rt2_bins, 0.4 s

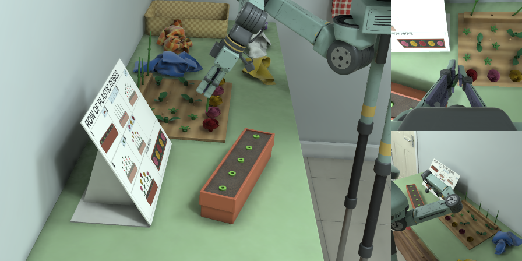R 660 165 175, 48 -1 -88, -2 -100 0, 6. Base. Camera 602 1712 806, 5 -89 -44, -100 -7 3

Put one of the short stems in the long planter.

0 63 168 127 129 123 128 255 128 128 128
